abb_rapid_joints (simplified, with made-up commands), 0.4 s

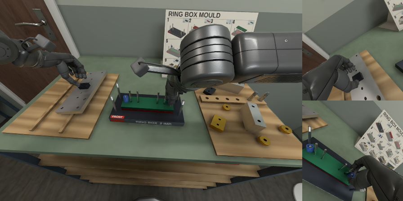R joints 136 36 -95 123 80 -90 94, 480 -99 65, 0 0 -100, 99 -14 0, 10, tips 15 35 124, 24 59 124, 7 60 125, -10 43 56, -22 42 51. L joints 126 60 -93 103 83 -62 42, 605 245 74, 8 -18 -98, -99 13 -10, 32, tips 15 -23 124, 21 -70 125, 4 -70 125, -12 -71 122, -27 -73 109. Torso joints 112. Base. Head -4 30. Camera 228 -6 336, 68 -7 -73, -7 -100 2
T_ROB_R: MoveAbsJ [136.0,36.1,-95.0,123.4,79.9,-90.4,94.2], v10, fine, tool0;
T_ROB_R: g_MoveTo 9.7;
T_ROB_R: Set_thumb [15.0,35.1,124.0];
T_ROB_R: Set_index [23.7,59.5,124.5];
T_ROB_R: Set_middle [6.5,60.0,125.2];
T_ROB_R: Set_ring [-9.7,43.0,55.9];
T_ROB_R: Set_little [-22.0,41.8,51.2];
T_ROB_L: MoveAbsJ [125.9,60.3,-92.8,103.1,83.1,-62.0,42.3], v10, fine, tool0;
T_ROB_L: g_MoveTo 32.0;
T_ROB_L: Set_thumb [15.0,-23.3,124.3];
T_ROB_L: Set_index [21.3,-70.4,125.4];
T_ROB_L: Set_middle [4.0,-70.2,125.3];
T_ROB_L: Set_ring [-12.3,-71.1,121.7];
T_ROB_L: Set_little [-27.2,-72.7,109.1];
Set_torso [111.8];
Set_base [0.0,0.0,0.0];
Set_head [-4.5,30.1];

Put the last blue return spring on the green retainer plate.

T_ROB_R: g_MoveTo 11.8;
T_ROB_R: Set_thumb [15.0,33.5,124.2];
T_ROB_R: Set_index [23.9,61.0,124.4];
T_ROB_R: Set_middle [6.5,61.6,125.2];
T_ROB_R: Set_ring [-9.8,43.2,55.7];
T_ROB_R: Set_little [-21.7,41.9,51.2];
T_ROB_L: Set_thumb [15.0,-23.6,124.4];
T_ROB_L: Set_index [21.3,-69.7,125.6];
T_ROB_L: Set_middle [4.0,-69.8,125.4];
T_ROB_L: Set_ring [-12.3,-71.3,121.8];
T_ROB_L: Set_little [-27.2,-72.5,109.1];
Set_base [-0.1,-0.1,0.0];
Set_head [-4.4,30.1];
